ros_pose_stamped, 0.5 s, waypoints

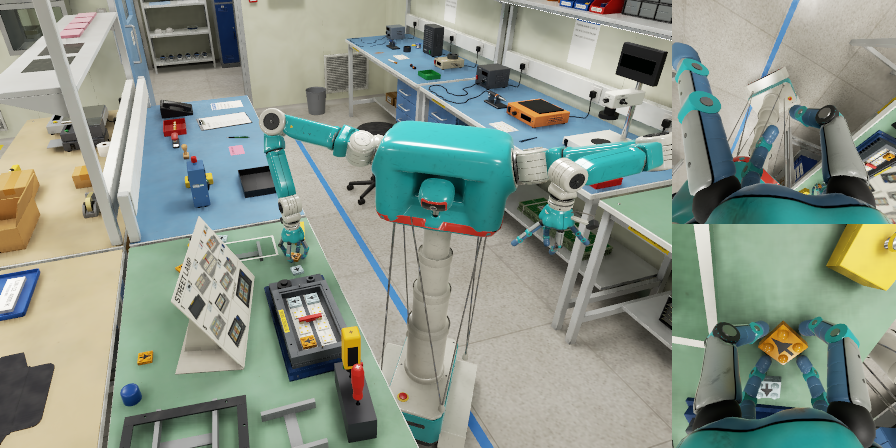R 181 -492 15, -1 0 -100, -5 100 0, 48, tips 0 -31 123, 30 0 124, 0 31 123, -31 0 124. L 301 339 311, -1 0 -100, 94 34 -1, 22, tips 0 18 123, 95 0 110, 0 -18 124, -96 0 108. Base. Camera 1511 196 1071, -79 -31 -53, -35 94 -3
right_pose: {position: {x: 0.1807, y: -0.4919, z: 0.0148}, orientation: {x: 0.025, y: -1.000, z: 0.001, w: 0.005}}
right_gripper: {position: 0.0480}
right_thumb: {thumb_x: 0.0000, thumb_y: -0.0306, thumb_z: 0.1230}
right_index: {index_x: 0.0304, index_y: 0.0000, index_z: 0.1235}
right_middle: {middle_x: 0.0000, middle_y: 0.0308, middle_z: 0.1231}
right_ring: {ring_x: -0.0308, ring_y: 0.0000, ring_z: 0.1235}
left_pose: {position: {x: 0.3013, y: 0.3387, z: 0.3114}, orientation: {x: -0.574, y: -0.819, z: 0.004, w: 0.004}}
left_gripper: {position: 0.0221}
left_thumb: {thumb_x: 0.0000, thumb_y: 0.0175, thumb_z: 0.1233}
left_index: {index_x: 0.0947, index_y: 0.0000, index_z: 0.1099}
left_middle: {middle_x: 0.0000, middle_y: -0.0179, middle_z: 0.1236}
left_ring: {ring_x: -0.0964, ring_y: 0.0000, ring_z: 0.1083}
base: {forward: 0.0000, left: 0.0000, turn_left: 0.000}

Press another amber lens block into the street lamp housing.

right_pose: {position: {x: 0.1807, y: -0.4919, z: 0.0150}, orientation: {x: 0.025, y: -1.000, z: 0.001, w: 0.005}}
right_gripper: {position: 0.0228}
right_thumb: {thumb_x: 0.0000, thumb_y: -0.0219, thumb_z: 0.1231}
right_index: {index_x: 0.0216, index_y: 0.0000, index_z: 0.1236}
right_middle: {middle_x: 0.0000, middle_y: 0.0228, middle_z: 0.1232}
right_ring: {ring_x: -0.0219, ring_y: 0.0000, ring_z: 0.1236}
left_pose: {position: {x: 0.3013, y: 0.3388, z: 0.3112}, orientation: {x: -0.574, y: -0.819, z: 0.004, w: 0.004}}
left_gripper: {position: 0.0224}
left_thumb: {thumb_x: 0.0000, thumb_y: 0.0168, thumb_z: 0.1233}
left_index: {index_x: 0.0968, index_y: 0.0000, index_z: 0.1079}
left_middle: {middle_x: 0.0000, middle_y: -0.0180, middle_z: 0.1237}
left_ring: {ring_x: -0.0959, ring_y: 0.0000, ring_z: 0.1089}
